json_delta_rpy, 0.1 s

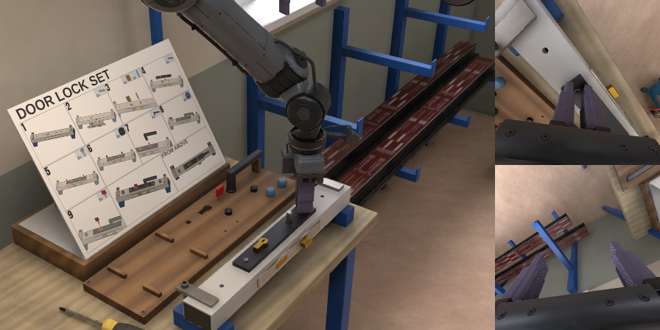R 547 -24 1226, 0 0 -100, 0 100 0, 94. L 192 234 977, 0 0 -100, -89 46 0, 14. Base. Camera -653 919 1719, 71 -47 -52, -55 -83 0

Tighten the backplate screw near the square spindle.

{"left": {"position": {"x": 0.0, "y": -0.6, "z": -0.2}, "rotation": {"roll": 0.0, "pitch": 0.0, "yaw": 1.8}, "grip": 0.24}}
